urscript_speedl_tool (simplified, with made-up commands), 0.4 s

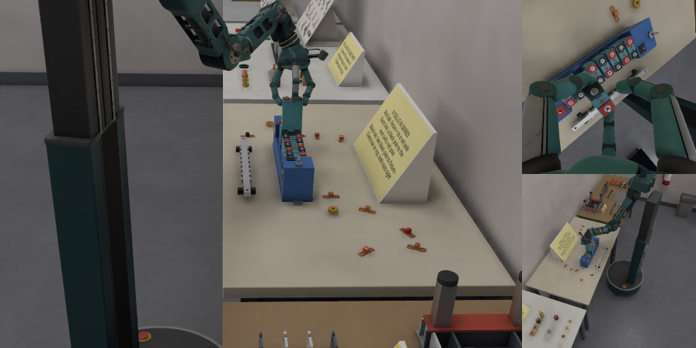R 110 645 1805, 2 88 -47, -83 -24 -50, 50, tips 0 -39 153, 17 10 148, -35 20 153. Base. Camera 856, 1 44 90, 100 -3 0

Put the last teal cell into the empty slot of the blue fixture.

speedl(in_tool([-0.027, -0.020, 0.068, 0.01, -0.04, -0.01]), a=5)
rq_move(196)
set_thumb([0.000, 0.000, 0.000])
set_index([0.000, 0.000, 0.000])
set_middle([0.000, 0.000, 0.000])
set_base([0.000, 0.000, 0.000])
